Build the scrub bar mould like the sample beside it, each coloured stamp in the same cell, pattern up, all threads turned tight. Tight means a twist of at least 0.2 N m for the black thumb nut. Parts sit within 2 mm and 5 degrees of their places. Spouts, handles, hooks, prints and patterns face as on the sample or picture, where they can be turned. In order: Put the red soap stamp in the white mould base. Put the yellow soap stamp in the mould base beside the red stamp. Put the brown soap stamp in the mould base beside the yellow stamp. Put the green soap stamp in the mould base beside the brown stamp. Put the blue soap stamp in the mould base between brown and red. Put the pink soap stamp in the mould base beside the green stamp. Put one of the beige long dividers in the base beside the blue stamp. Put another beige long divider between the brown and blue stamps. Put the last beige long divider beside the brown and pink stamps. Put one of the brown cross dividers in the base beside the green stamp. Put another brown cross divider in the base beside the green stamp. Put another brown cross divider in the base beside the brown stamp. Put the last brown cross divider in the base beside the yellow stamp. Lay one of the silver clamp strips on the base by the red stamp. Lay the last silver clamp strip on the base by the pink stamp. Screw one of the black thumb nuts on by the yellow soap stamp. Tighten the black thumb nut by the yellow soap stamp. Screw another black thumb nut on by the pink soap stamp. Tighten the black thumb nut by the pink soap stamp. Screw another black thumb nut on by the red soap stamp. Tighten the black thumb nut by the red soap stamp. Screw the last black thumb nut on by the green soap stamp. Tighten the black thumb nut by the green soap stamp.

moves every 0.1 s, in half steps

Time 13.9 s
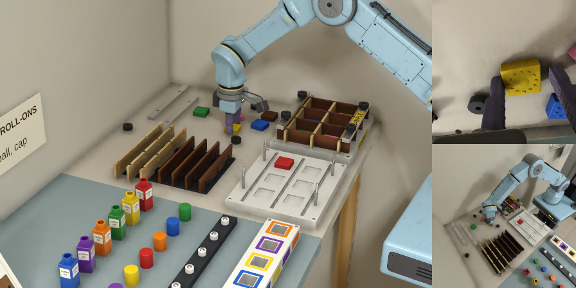C529 R507716651500600500536499593045e562617614

hold
R500498500500500500460
R500498500500500500460
R500500500500500500460
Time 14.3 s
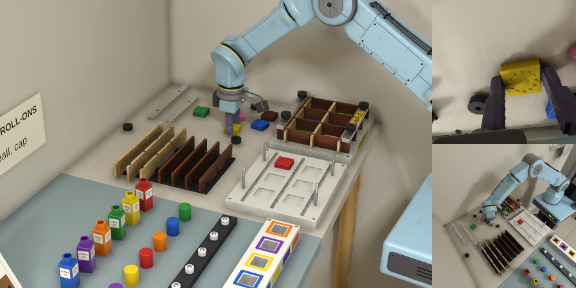C529 R507716651500600500536499593035e562617614

R500500500500500500462
hold
hold
R500498500
R500480500
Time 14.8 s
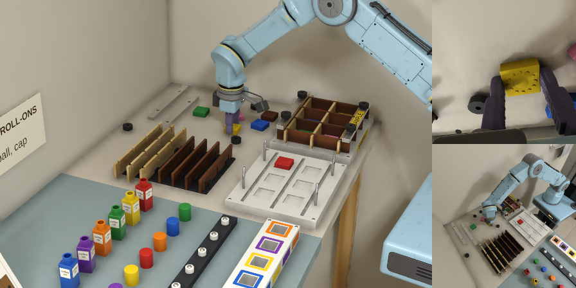C529 R507716651501600500536500593035e562617614

R502460499
R512438483
R528428464
R545442440
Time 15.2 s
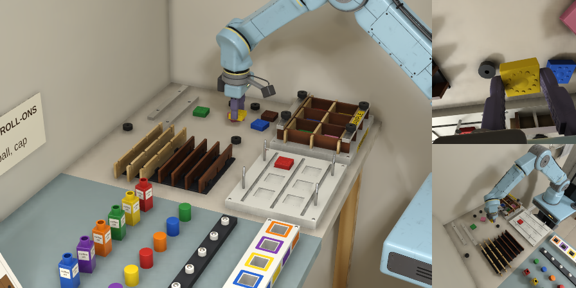C529 R511702646500600501537499593035e567608609

R558464425499502498500
R565480417
R565488417
R567496413
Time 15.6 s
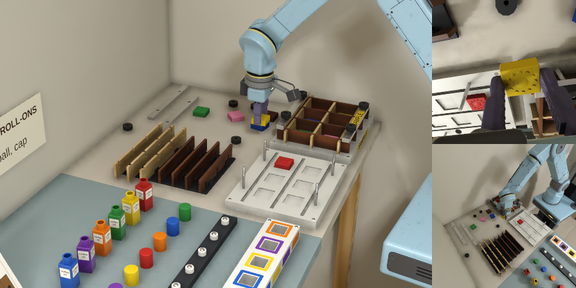C529 R525698627500600500537500593035e577593599

R567500416500502500500
R565502417
R563502418
R562506420500502497500
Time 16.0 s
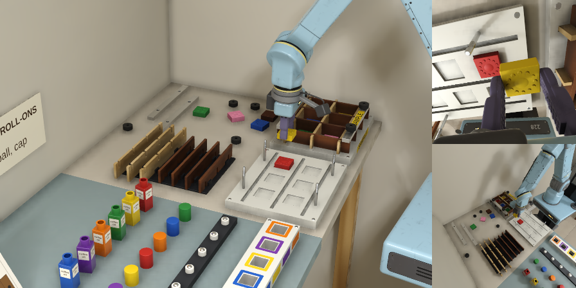C529 R539699609500600500539500592035e585584589

R558512425
R553520434
R546528442
R531532461
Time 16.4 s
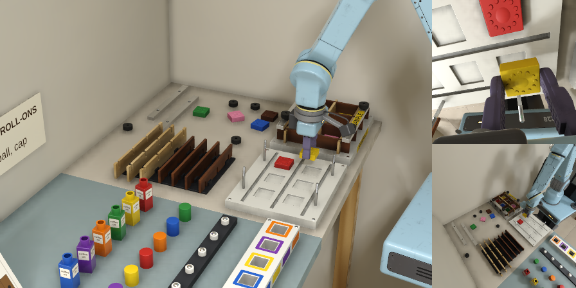C529 R550704595501600501539499592035e587581582

R515530481
R507520492
hold
hold
hold
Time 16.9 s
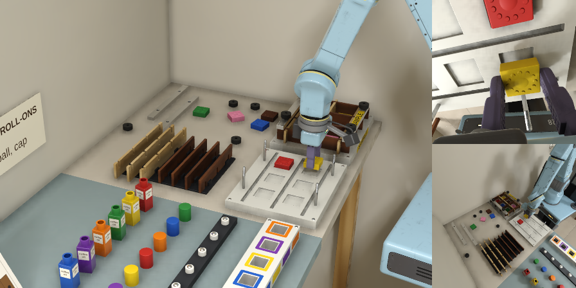C529 R551707594501600500539499592035e585583582

R498512501
R496524501500502503500
R496526501
R500518500
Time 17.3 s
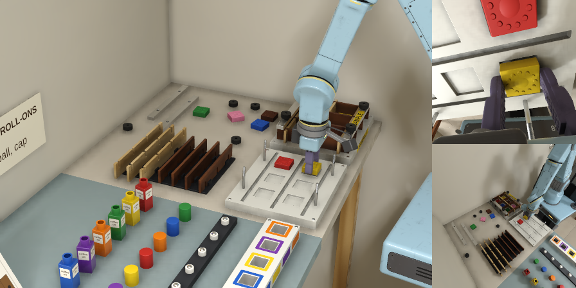C529 R551711594500600500540500592035e582585583

hold
hold
hold
R500502500500500500510
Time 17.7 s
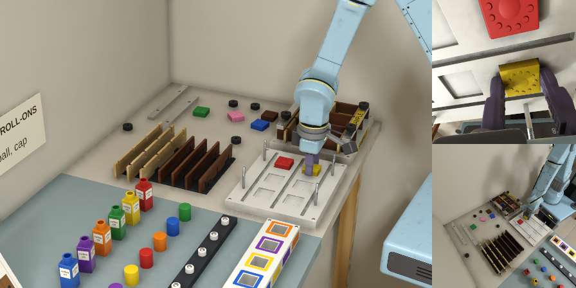C529 R551712594500600500540500592035e581585583

hold
hold
hold
R499490498
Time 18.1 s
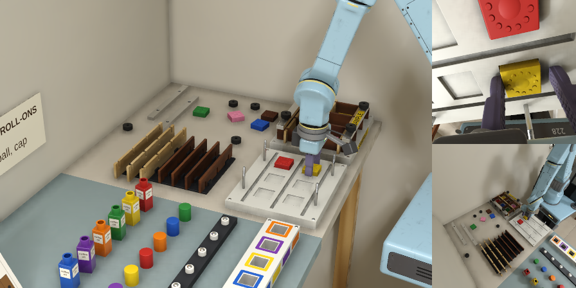C529 R551712594500600500540500592045e581585583

R498472497
R496452505
R493436523
R489438551
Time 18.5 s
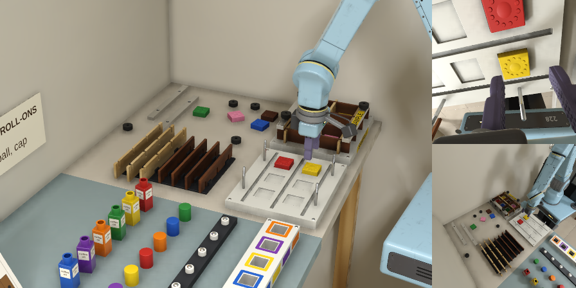C529 R549701597500600500540500592045e588581581

R483452576
R478472593
R478484600500502500500
R480492601
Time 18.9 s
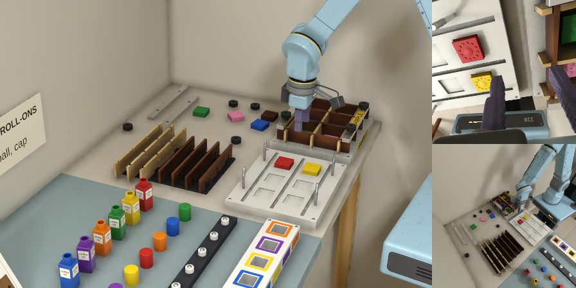C529 R545695617500600500541500591045e591581589

R477496598500502500500
R477500601500502500500
R478502600500502500500
R479502597500502500500
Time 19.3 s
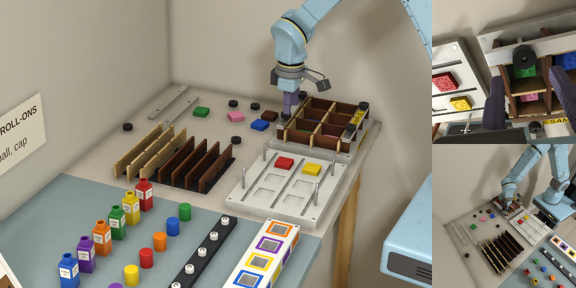C529 R541695639500600500542500591045e588587600

R478504593
R480510589501502502500
R482518585
R484528575502502499500
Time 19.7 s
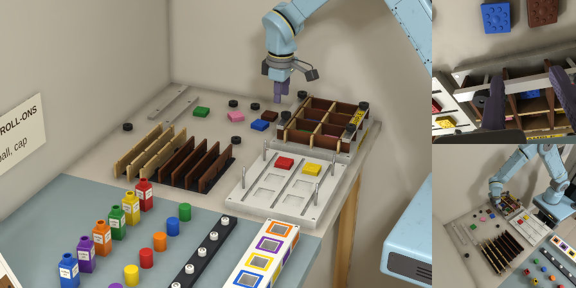C529 R537698658500600500543500590045e584595612

R486540564
R490542543500502500500
R494540525
R496526508
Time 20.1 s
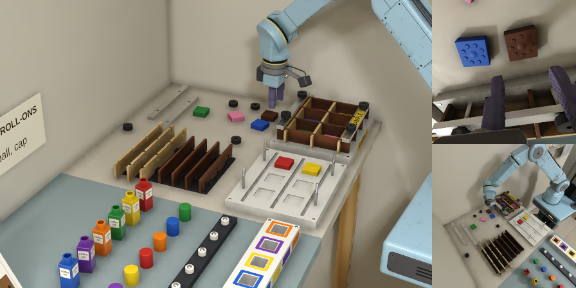C529 R535706666501600500544500590045e580604620

R500512500
hold
R500500500
hold
R497506502
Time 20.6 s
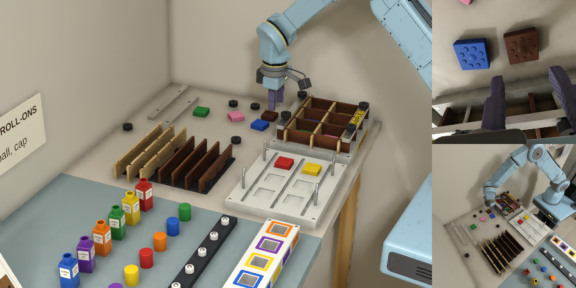C529 R535707666501600500544500590045e579605620

R489516509
R484526512
R485532514
R490532513
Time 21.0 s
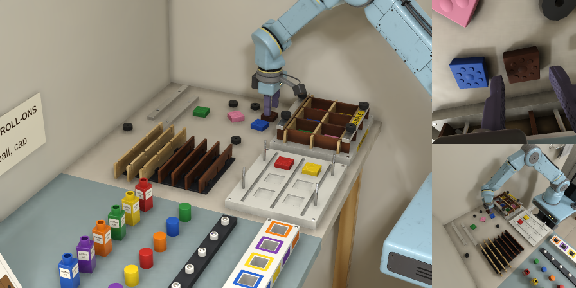C529 R532713669501600500544500590045e577610623

R496528508
R501518504
hold
R500500500
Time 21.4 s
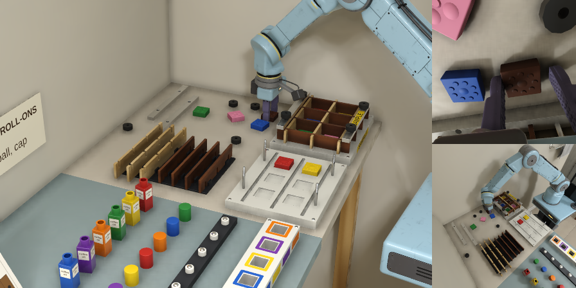C529 R532716670501600500544500590045e575613625

R500498500500500500460
R500500500500500500460
R500500500500500500460
R500500500500500500461
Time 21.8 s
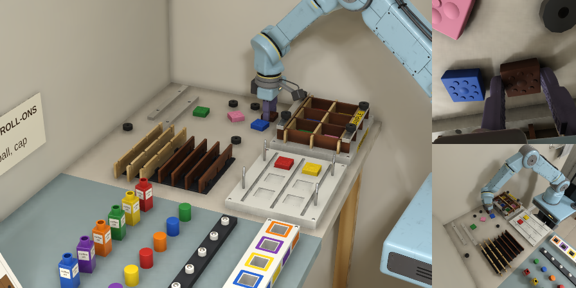C529 R532716670501600500544500590035e575613624

hold
R500500500
R500496500
R500480500
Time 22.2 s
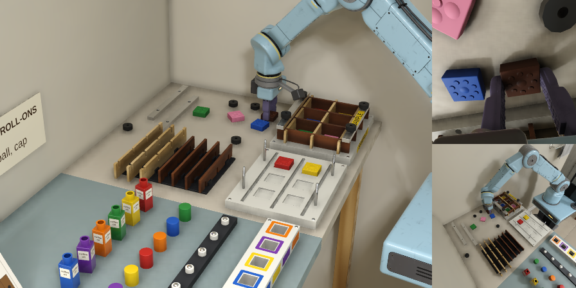C529 R532715670501600500544500590035e576613624

R500460497
R501434489
R503418478500498500500
R507420454
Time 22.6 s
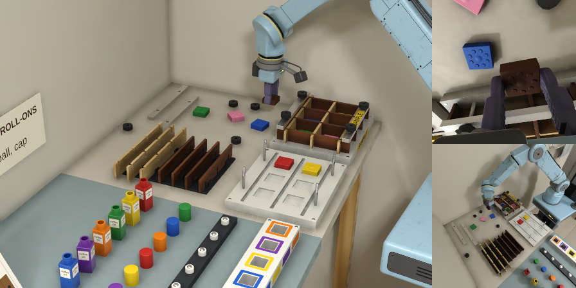C529 R532701666500600500543500590035e579605620

R509432430
R512450410
R514470401499498498500
R516486397
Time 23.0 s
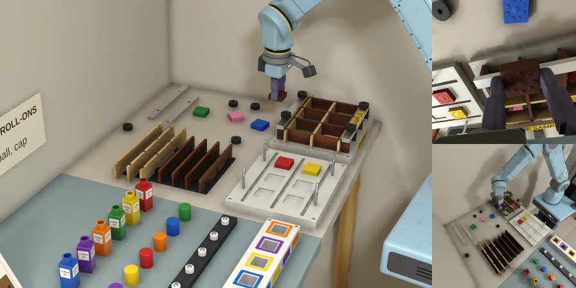C529 R535691646501600500542500591035e584592606

R516494397500498500500
R515498395
R514500393
R515500395499498498500
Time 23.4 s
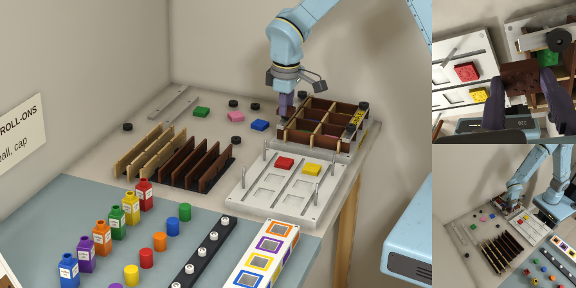C529 R538691624500600501542499591035e588584594

R516500397
R517500394500498500500
R516502397
R516508402
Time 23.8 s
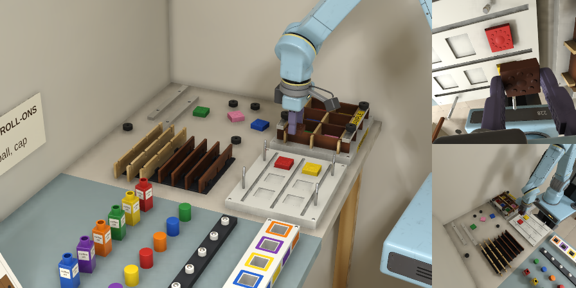C529 R541691601500600501541499591035e592579582

R515514408499498498500
R513524415
R510532424
R508546438
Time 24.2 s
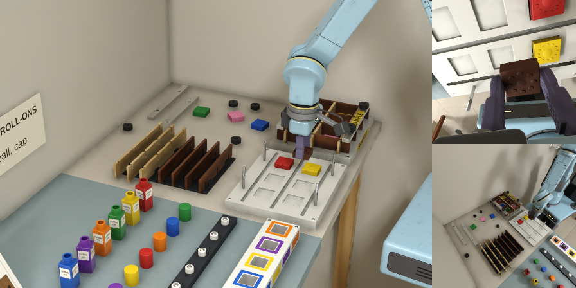C529 R544697584501600500540499592035e590579575

R507554454
R503550475
R503540490
R500522497
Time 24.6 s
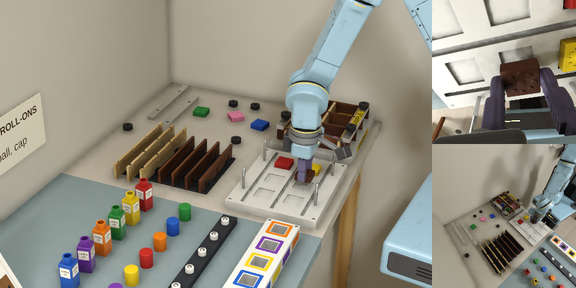C529 R545707579501600500540499592035e582583573

hold
hold
hold
R498512504501498504500
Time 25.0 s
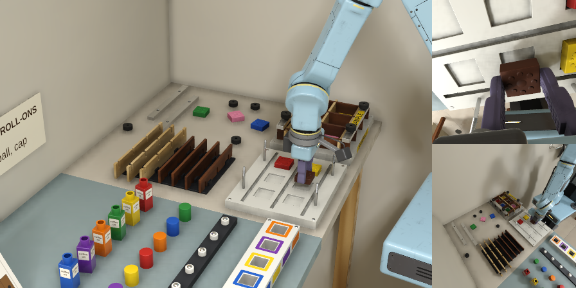C529 R545707579500600500540500592035e581583573

R495526506503498508500
R495526504
R497516500
R500510500
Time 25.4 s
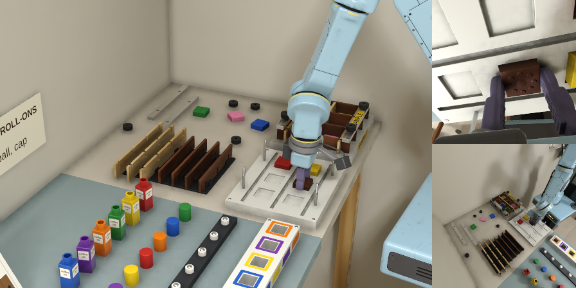C529 R544712579498600502539499592035e577586573

hold
hold
R498504501500500503510
hold
hold
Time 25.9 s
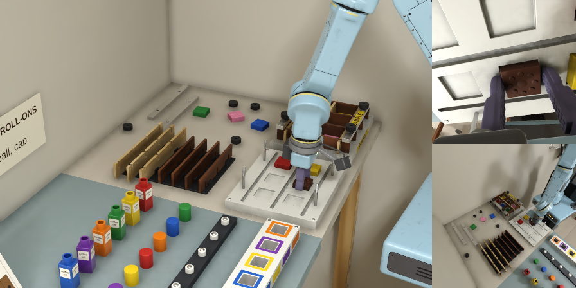C529 R544712579497600501539500592042e577586574

R501502502
R500490500500500500500
R499472496
R492450506
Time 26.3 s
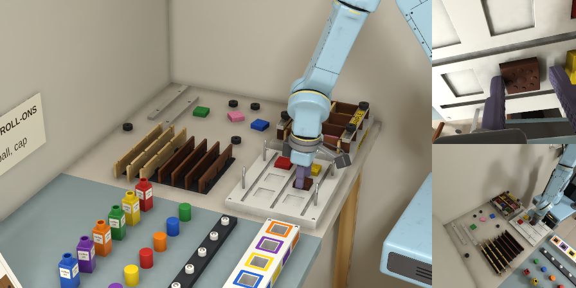C529 R544710579497600501540500592045e580584573

R481432527
R467434556500498500500
R456454577
R448476590501498502500
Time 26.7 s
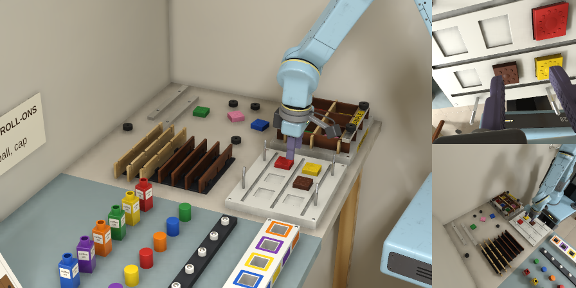C529 R537697589497600502539500592045e587581577

R445488595501498502500
R445494595500496503500
R444498598
R447500596501498502500
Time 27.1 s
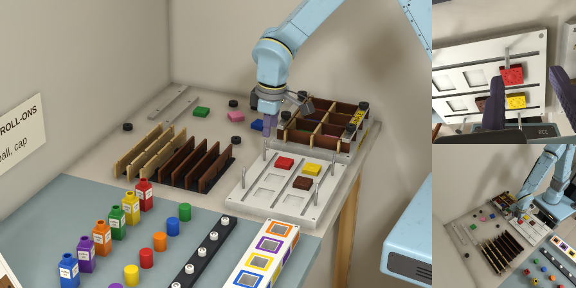C529 R526695611496600501537500593045e582586589

R445500593501498502500
R445500595501498502500
R446500594502498503500
R444500598502498503500
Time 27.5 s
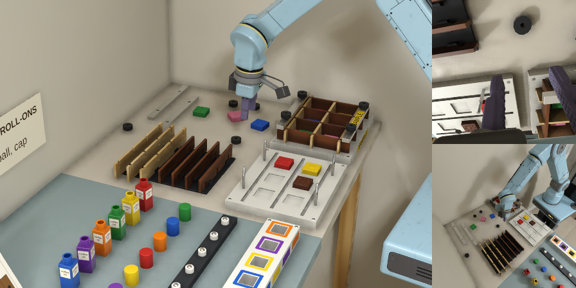C529 R514695632495600502535500594045e575595600

R445500595501498502500
R445502593500498503500
R448504590500498503500
R450508586501498502500
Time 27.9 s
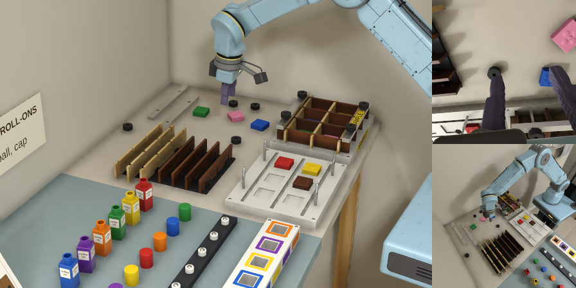C529 R502695652493600502533500594045e568609611

R453514584501498502500
R456526574502498503500
R463538566502498503500
R473544546
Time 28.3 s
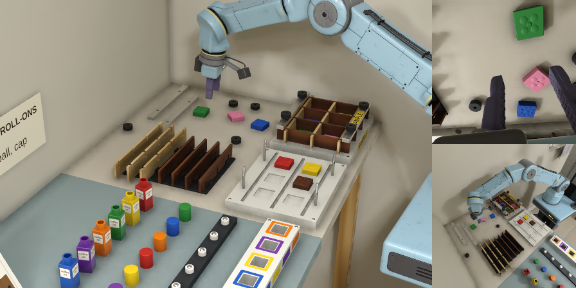C529 R493701669493600503532500595045e561628621

R485542527
R493530510
hold
hold
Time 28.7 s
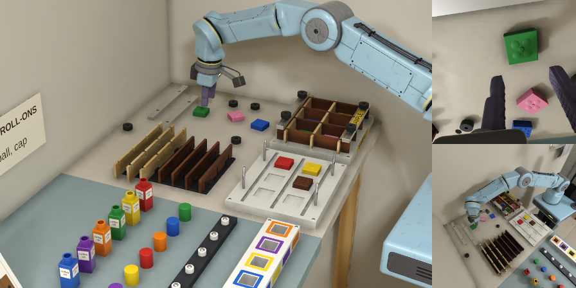C529 R491707672492600503532499595045e559635623

hold
hold
R492512503
R485522509500502500500
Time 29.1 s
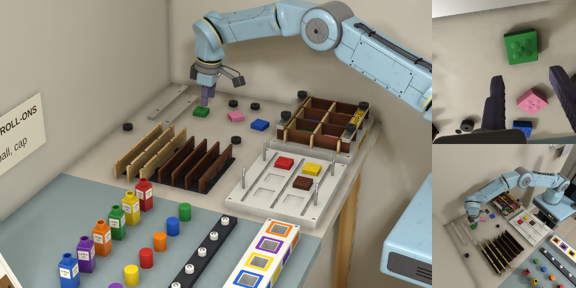C529 R491708672492600503532499595045e558637623

R480532513
R481532512500502500500
R489530509500502500500
R495522506
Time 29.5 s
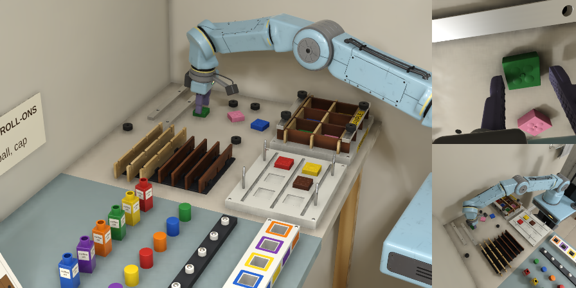C529 R487715675492600503533499594045e555648625

R498512504
hold
hold
R502500499500500500460
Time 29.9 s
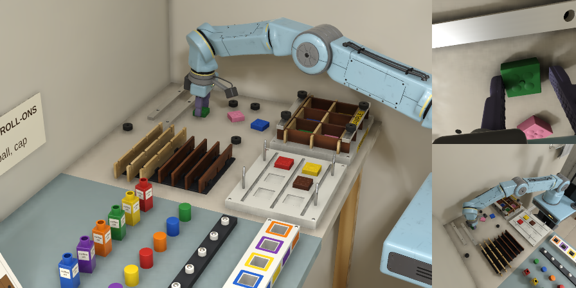C529 R487716675492600503533499594045e555650625

R502500499500500500460
R500500500500500500460
R498500501500500500465
R500496500
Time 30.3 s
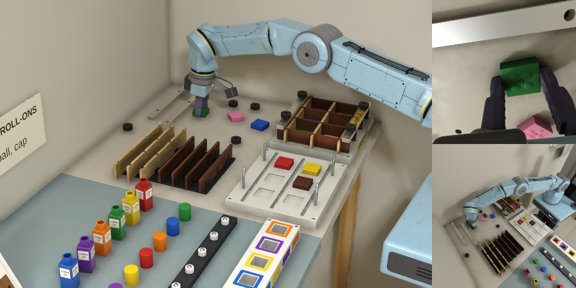C529 R487716675492600503533499594035e555650625

R502480499
R503458498
R506430488
R509412475
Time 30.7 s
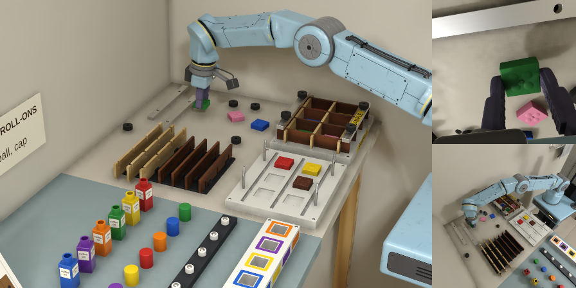C529 R488707674492600503533499594035e556643624

R516420455
R522438437499502498500
R528456421
R529470410500502500500
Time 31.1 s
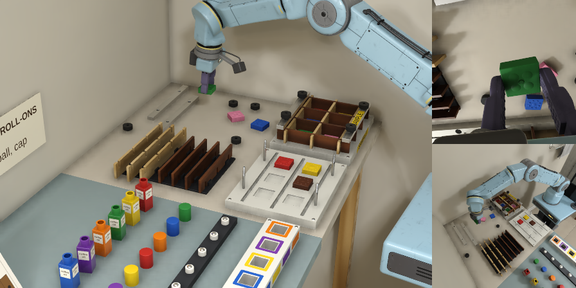C529 R492693662492600503534500594035e561621616

R533482402
R536492396
R538500395499502498500
R538500395
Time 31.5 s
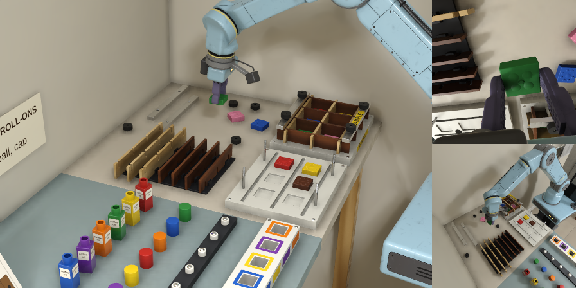C529 R499691639492600504535499594035e568603603

R536500396499502498500
R538500395
R538502395502502499500
R536500396502502499500
